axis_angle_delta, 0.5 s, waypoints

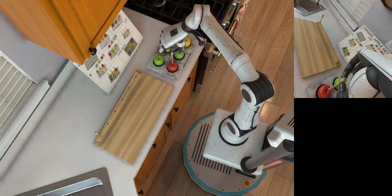R 504 -215 178, 0 1 -100, 87 49 1, 0, tips 24 51 154, 26 79 156, 9 64 89, -14 61 79, -31 59 72. Base. Camera 274 475 1460, 19 -30 -93, -93 -35 -8

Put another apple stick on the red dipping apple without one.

position: 0.0 -0.1 -2.7; gripper: 0.0; thumb: 0.2 1.0 -0.5; index: 0.2 -1.0 -0.5; middle: 0.0 0.0 0.0; ring: 0.0 0.0 0.0; little: 0.1 0.0 0.1
base: 0.0 0.0 0.0
